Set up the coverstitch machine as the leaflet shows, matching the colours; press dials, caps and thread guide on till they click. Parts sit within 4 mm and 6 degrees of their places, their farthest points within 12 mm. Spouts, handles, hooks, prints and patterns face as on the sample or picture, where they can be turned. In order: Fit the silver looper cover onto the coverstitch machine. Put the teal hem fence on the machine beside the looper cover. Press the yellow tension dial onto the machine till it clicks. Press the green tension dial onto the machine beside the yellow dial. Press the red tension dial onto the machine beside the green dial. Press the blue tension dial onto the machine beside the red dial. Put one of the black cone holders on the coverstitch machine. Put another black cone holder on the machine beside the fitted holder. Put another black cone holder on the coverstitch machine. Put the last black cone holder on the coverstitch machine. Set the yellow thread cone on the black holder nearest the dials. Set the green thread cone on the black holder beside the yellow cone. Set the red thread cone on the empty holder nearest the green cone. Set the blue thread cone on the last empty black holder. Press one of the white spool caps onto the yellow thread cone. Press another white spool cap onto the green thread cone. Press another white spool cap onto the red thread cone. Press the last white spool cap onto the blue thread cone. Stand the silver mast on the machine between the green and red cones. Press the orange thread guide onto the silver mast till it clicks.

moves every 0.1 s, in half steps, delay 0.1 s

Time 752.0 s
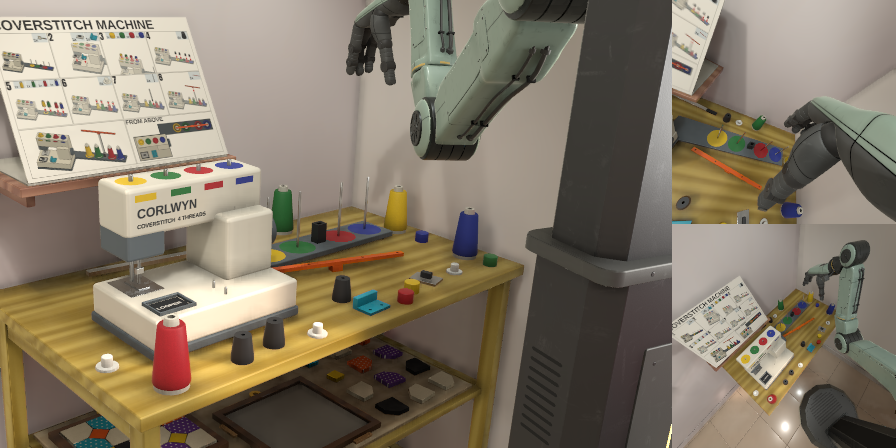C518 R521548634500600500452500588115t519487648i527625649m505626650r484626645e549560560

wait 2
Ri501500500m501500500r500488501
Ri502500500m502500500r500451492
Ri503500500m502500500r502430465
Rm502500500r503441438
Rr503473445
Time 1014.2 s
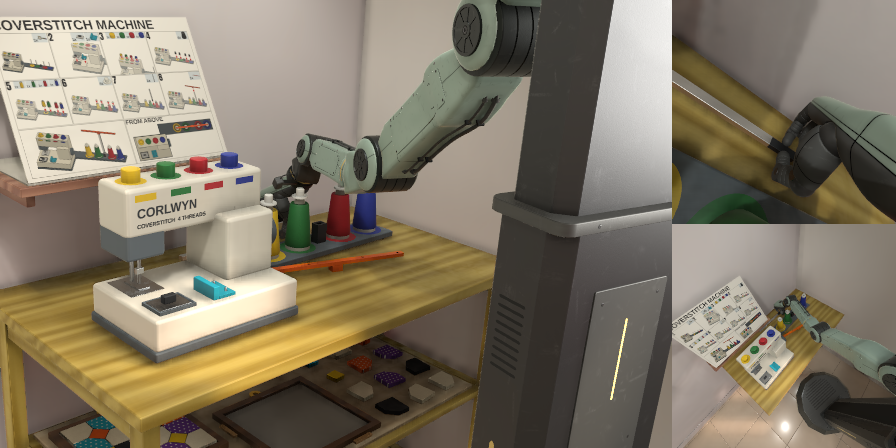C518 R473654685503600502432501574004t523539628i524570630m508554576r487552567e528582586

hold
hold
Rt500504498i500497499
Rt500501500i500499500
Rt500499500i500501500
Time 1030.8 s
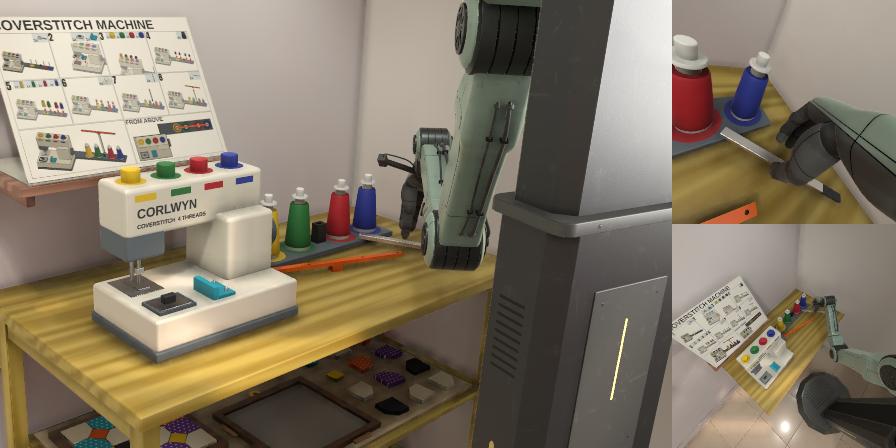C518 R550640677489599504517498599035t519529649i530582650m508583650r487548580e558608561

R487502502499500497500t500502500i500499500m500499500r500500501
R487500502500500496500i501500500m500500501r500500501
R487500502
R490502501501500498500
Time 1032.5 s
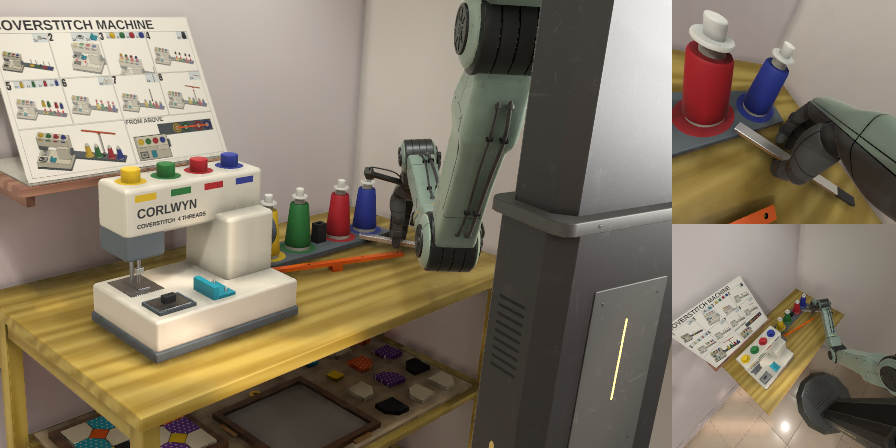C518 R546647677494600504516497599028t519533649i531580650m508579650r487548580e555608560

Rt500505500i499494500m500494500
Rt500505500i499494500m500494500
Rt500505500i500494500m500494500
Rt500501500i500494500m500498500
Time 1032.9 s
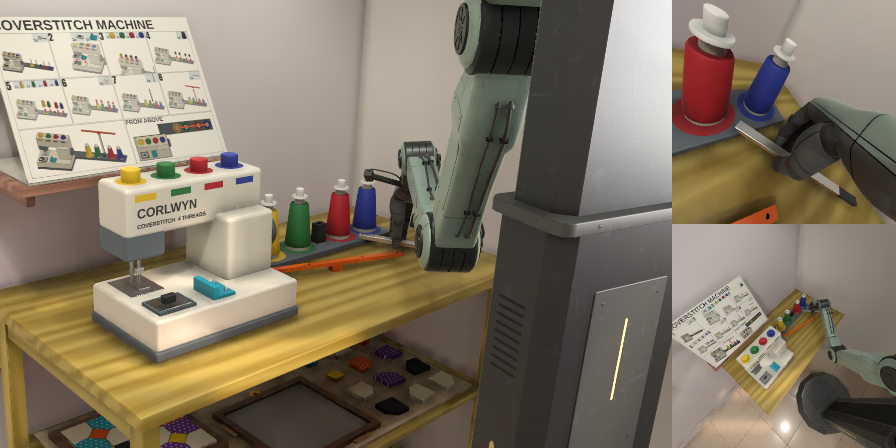C518 R546648677494600504516497599014t520539649i530572650m508572651r487548580e555608560

Rt500506498i500497499m500496498
Rt502518494i498493497m499492496r500500497
Rt503529489i498489495m499487493r500500496
Rt503530488i498487495m499486493
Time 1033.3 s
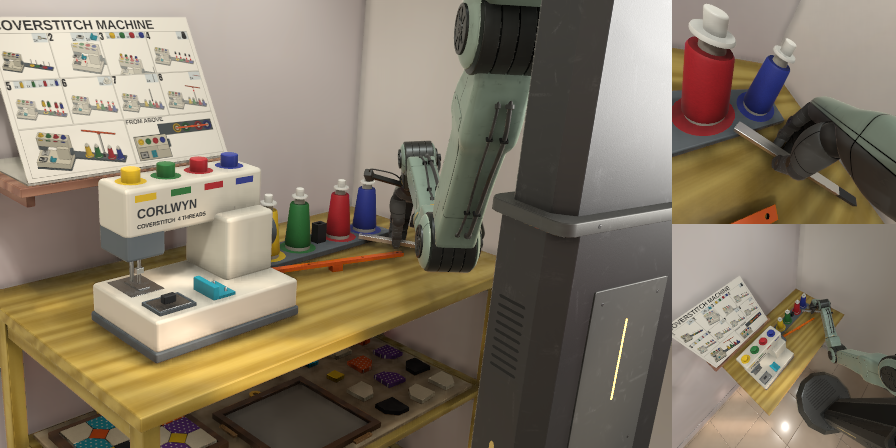C518 R546648677494600504516497599012t520539649i531570650m508570650r487548579e555608560

Ri498486495m499485493r500500496
hold
Rr500500497
Rr500501497
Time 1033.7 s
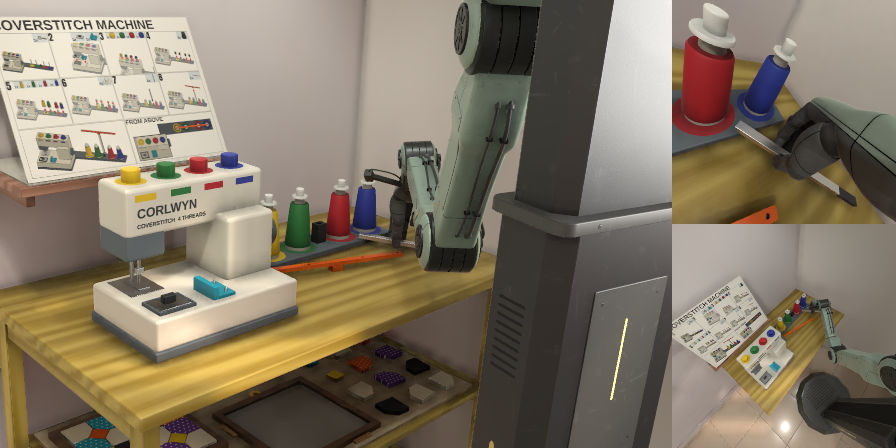C518 R546648677494600504516497599010t520541648i531570650m509570650r487548574e555608560

hold
Ri497486494r500501497
R500498500
R500490500r500501497
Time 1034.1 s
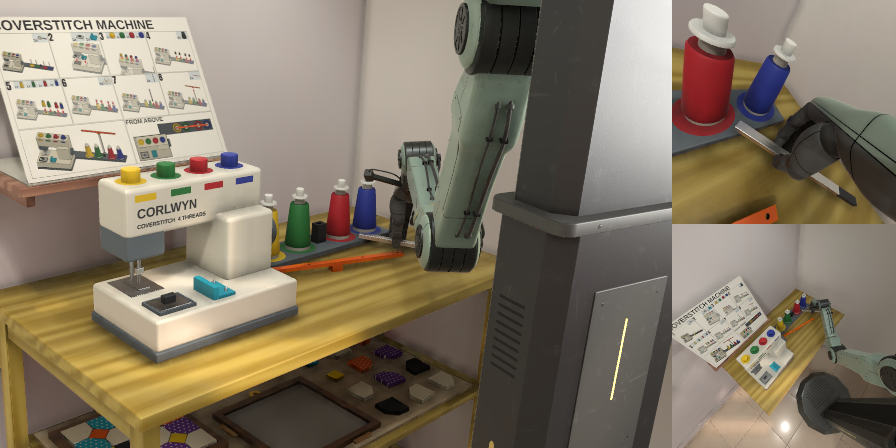C518 R546648677494600504516497599010t520541648i531570650m509570650r487549571e555608560

R500478500
R499458497501500503500
R499440497502502508500r500502499
R499426494503508518500
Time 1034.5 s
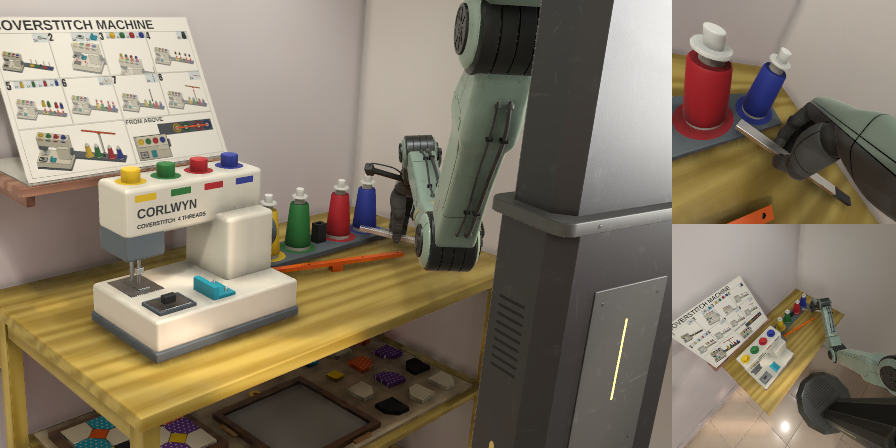C518 R545643677493600504516497599010t520541648i531570650m509570651r487550568e555608561

R496420491504514528500
R492428490505514534500
R487440490508514533500
R483448489508514533500
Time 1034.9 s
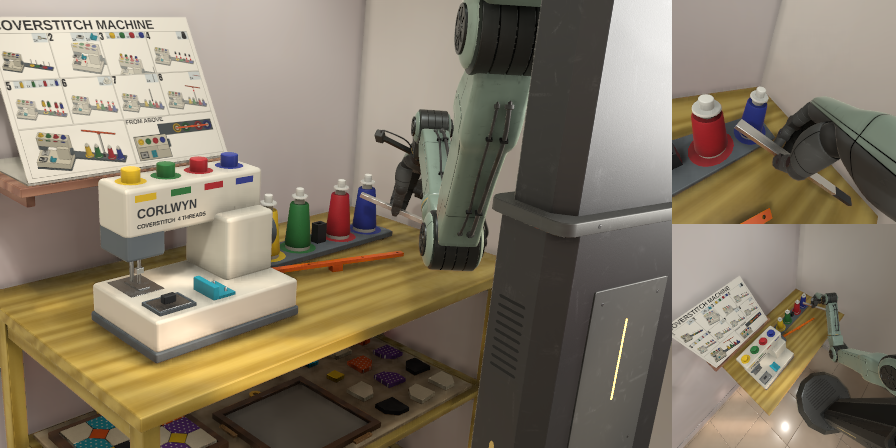C518 R543627676474596509524497597010t520541648i531570650m509570651r487552567e557608561

R476454490508514533500
R470458491510514532500
R466460491510514532500
R461462490510514532500
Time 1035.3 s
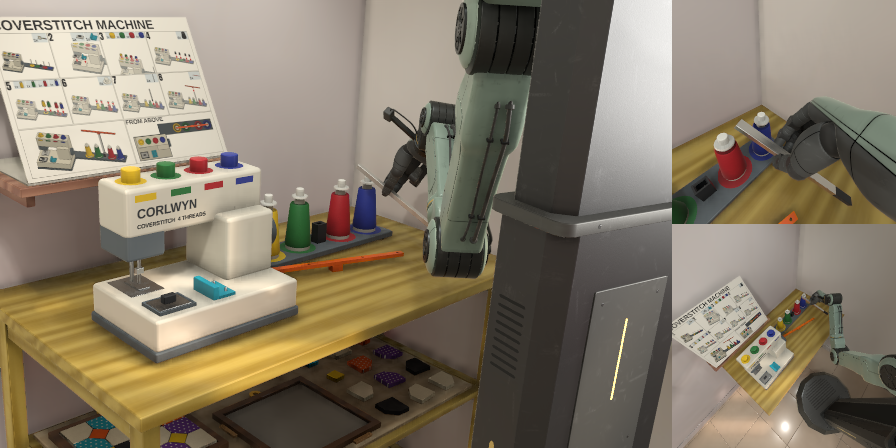C518 R536614674450584522537498593010t520541648i531570650m509570651r487552567e558611555

R459464491513514532500
R459468491514514530500
R460468489516516531500
R460468489516514531500
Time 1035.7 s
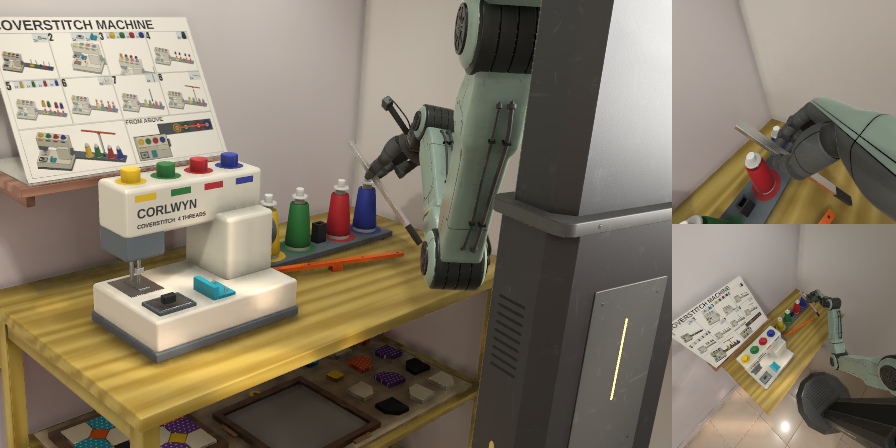C518 R528607673437570534546499589010t519541648i531570650m509570651r487552567e557613550

R460468489517514529500
R460468489517514529500
R460470489520514529500
R459470491520514529500
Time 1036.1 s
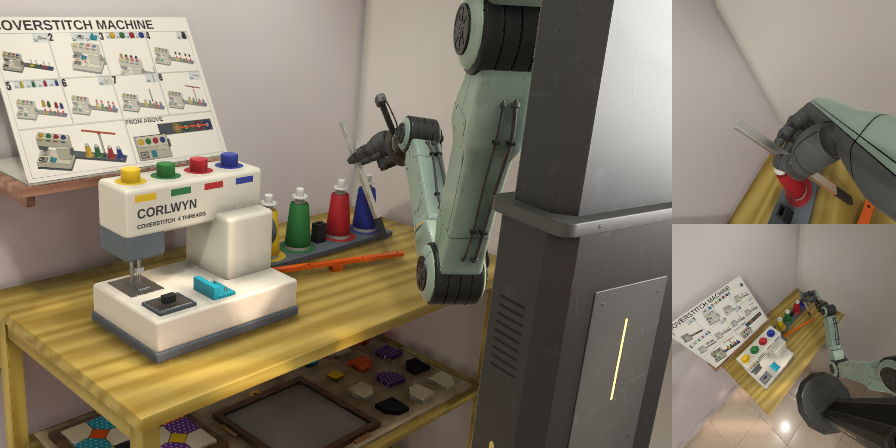C518 R517598671427545551558500582010t519541648i531570650m509570651r487552567e554616539

R459470491520514529500
R458474493521516527500
R458478493522514525500t504528489m498484492
R462484493521512523500
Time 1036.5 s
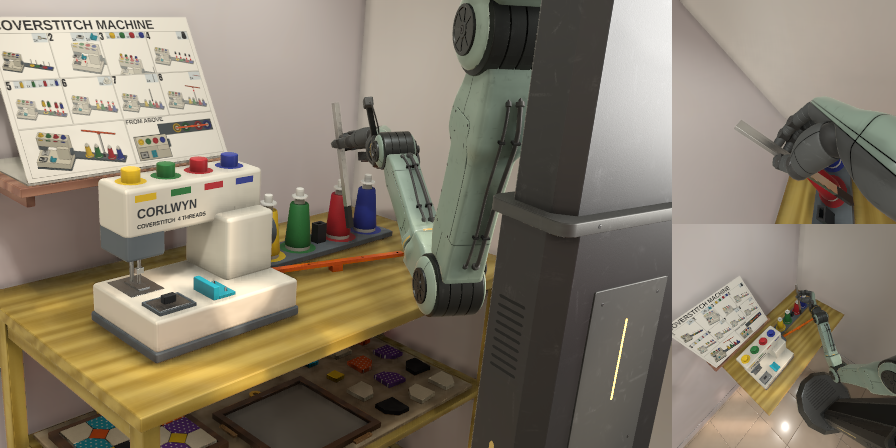C518 R509591670427524564566501575010t519541648i531570650m509570650r487552567e553617534

R470490495517510518500
R479498496510506514500
R487500499508504510500
R493500500506504506500
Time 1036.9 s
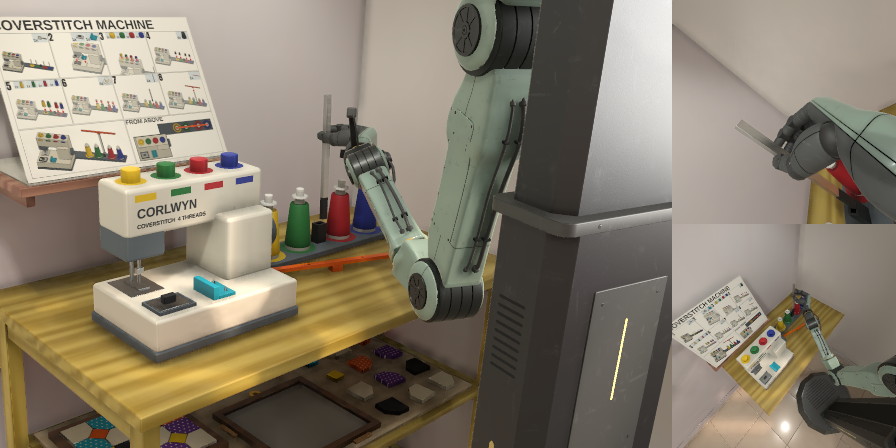C518 R502588669430505571571501570010t520541648i531570650m507570650r487552567e552618531

R496500500503502502500
R498500499502500501500
hold
hold
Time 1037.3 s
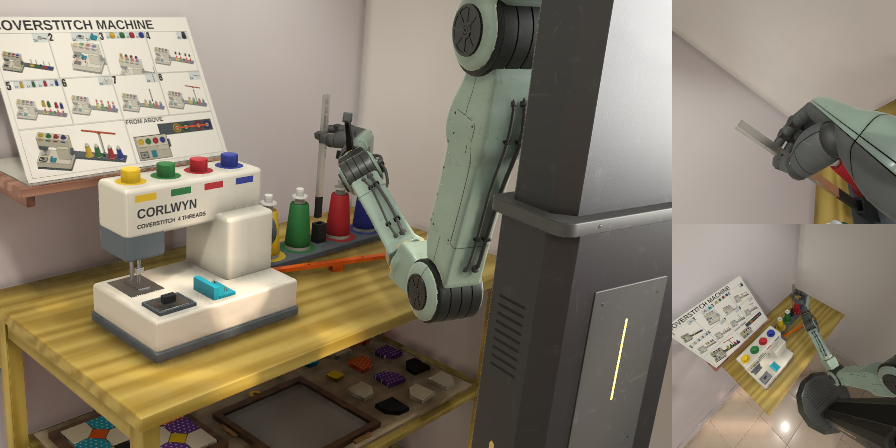C518 R501588669431501572572500569010t520541648i531570650m507570650r487552567e551618531

R500502500501500498500
R500506500502502497500
R500510500
R501510498
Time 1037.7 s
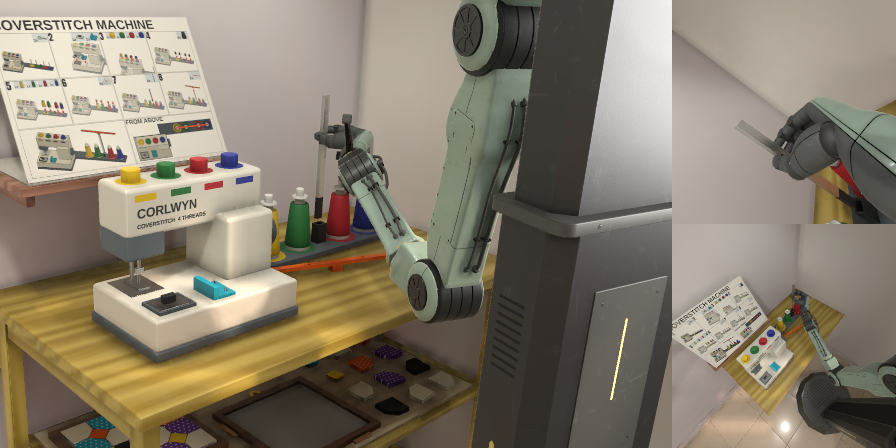C518 R501589669431501572572499569010t520541648i531570650m507570650r487552567e551618531

R501512498
R500512500
R500510500
R500510500
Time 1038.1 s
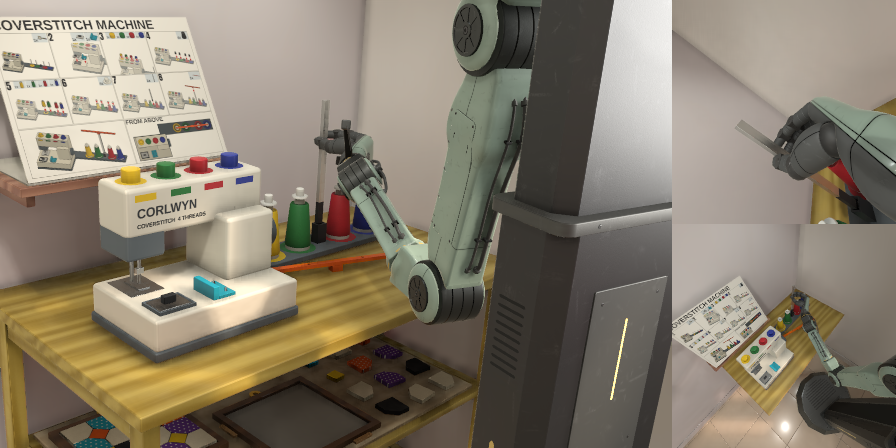C518 R501591669431501573573499569010t520541648i531570650m507570650r487552567e552618530

R500510500
R500508500500500500500
hold
hold
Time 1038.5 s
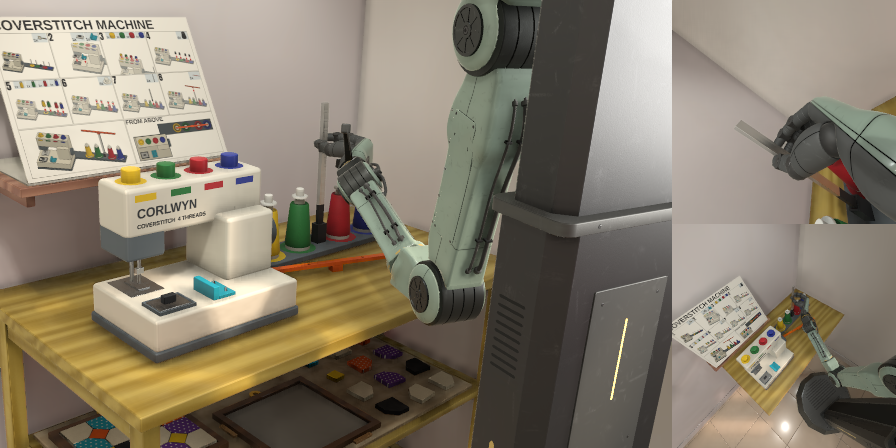C518 R501593668431501573573498569010t520541648i531570650m507570650r487552567e552618530

R499504502500500500500
hold
R500504500
R500506500
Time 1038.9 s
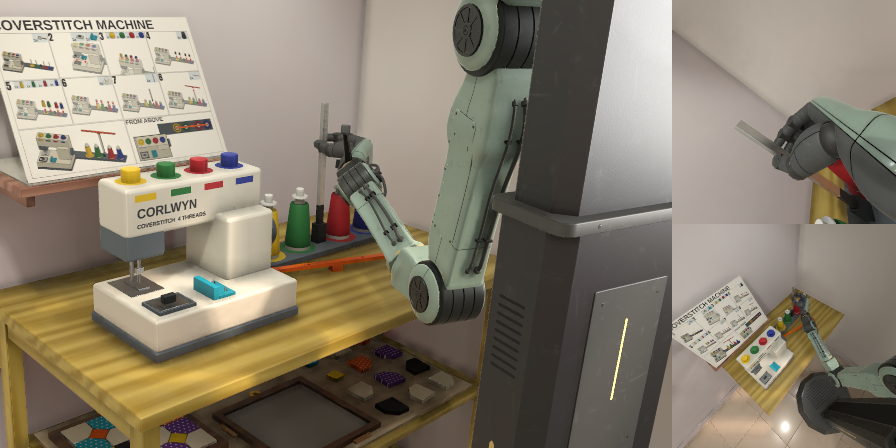C518 R501593669431500573573498569010t520541648i531570650m507570650r487552567e552618530

R500512500
R500520500
R500524500
R499526502
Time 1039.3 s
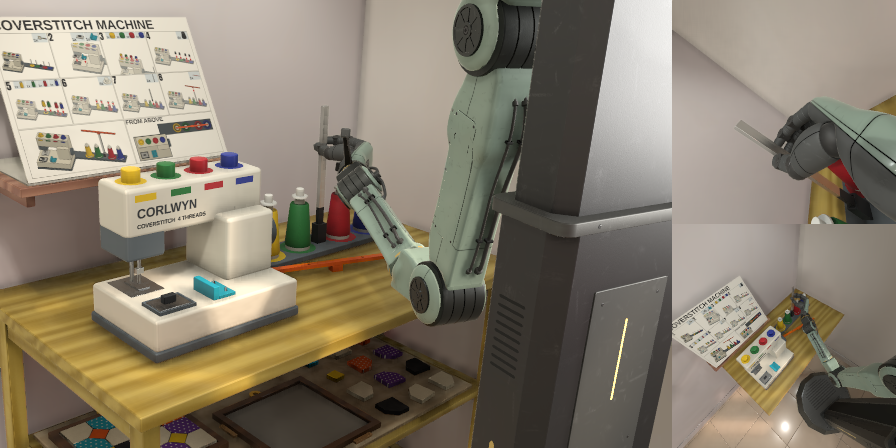C518 R501595668431500572572498569010t520541648i531570650m507570650r487552567e552618529

R499526502
R500526500t502528489
R500526500
R500526500
